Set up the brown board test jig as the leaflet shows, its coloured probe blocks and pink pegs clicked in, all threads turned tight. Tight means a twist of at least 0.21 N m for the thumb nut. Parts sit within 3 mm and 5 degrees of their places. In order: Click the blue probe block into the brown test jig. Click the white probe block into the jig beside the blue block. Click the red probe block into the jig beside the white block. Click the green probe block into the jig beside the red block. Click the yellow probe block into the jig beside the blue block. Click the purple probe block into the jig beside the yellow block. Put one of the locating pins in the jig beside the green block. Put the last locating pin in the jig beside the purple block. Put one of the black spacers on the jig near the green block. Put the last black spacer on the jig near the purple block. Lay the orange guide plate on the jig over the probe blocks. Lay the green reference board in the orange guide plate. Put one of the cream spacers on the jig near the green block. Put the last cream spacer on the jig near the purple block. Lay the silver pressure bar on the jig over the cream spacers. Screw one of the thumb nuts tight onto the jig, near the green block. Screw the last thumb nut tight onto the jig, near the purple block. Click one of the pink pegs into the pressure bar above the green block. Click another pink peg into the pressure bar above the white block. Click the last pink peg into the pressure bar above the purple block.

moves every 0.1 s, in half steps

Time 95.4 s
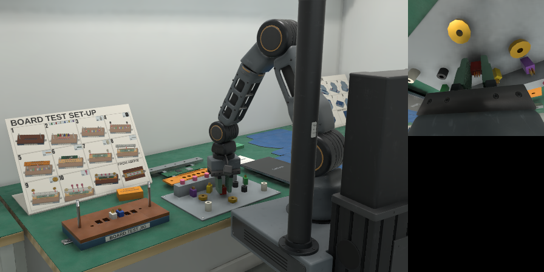C514 R515618557500600501403500474021e550499525

R490450495500504500500
R480432486500508500500
R461432471500516500500
R441440461500524500500
R429452453499528499500
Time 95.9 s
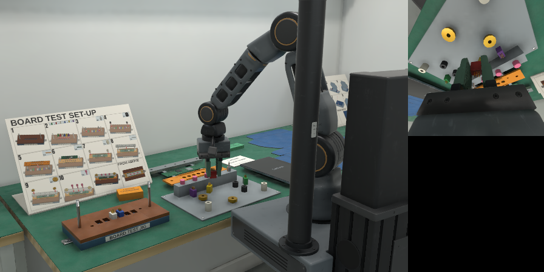C514 R504601550500600501401500489021e557495516

R424460450497530500500
R422468448499530501500
R422474448499530501500
R421480447500532500500
R418482447500532500500
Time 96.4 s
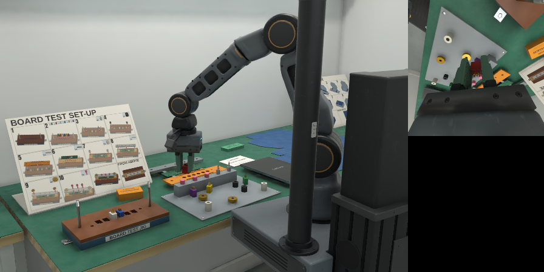C514 R483593536500600501402500518021e550496512

R420484445499532501500
R420486445499532501500
R420490448499532501500
R418494447500532500500
R421496447500532500500
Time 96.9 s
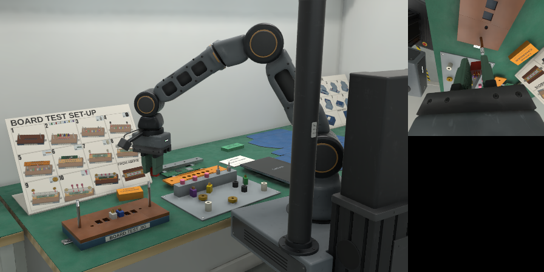C514 R461590521501600501412500547021e537501510

R418500447499532501500
R418506447499532501500
R421514447500532500500
R422528448501530501500
R426542453500528503500
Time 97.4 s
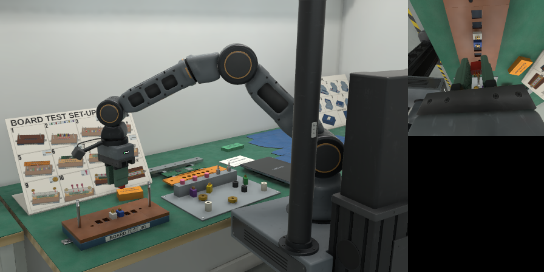C514 R439594506500600501430500571021e520514505

R443558462499522501500
R458572473499516501500
R477566486500510503500
R490552495
R497534500
